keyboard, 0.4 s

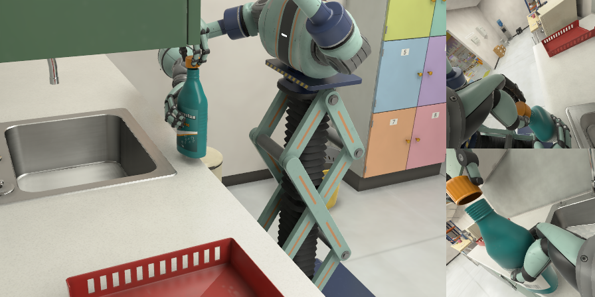R -69 618 1532, 56 42 -71, -79 0 -62, 55, tips 12 12 124, 21 81 125, 4 82 126, -12 82 122. L -72 452 1531, 2 100 2, -70 0 71, 30, tips 15 -23 124, 24 -65 125, 7 -70 125, -10 -43 56. Camera 748, 1 42 91, 100 -3 0

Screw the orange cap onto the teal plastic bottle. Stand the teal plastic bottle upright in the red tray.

R> x15 L> d1 f7 w3 k2 j2 x15 thumb 1 -1 0
